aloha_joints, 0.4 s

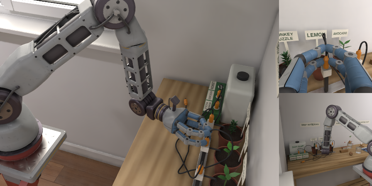R joints 55 50 122 -125 86 -98, 437 -596 147, -34 -94 0, -94 34 3, 0, tips 19 -5 146, 18 5 146, -18 13 145, -18 -10 144. Torso joints 434. Base. Camera -199 -598 809, 73 25 -63, 33 -95 0
[0.962, 0.876, 2.138, -2.182, 1.499, -1.702, 0.00, 0.019, -0.005, 0.146, 0.018, 0.005, 0.146, -0.018, 0.013, 0.145, -0.018, -0.010, 0.144, 0.434, 0.000, 0.000, 0.000]

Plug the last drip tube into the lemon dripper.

[0.964, 0.876, 2.137, -2.183, 1.500, -1.702, 0.18, 0.019, -0.020, 0.147, 0.018, 0.020, 0.146, -0.018, 0.019, 0.146, -0.018, -0.020, 0.147, 0.434, 0.000, 0.000, 0.000]
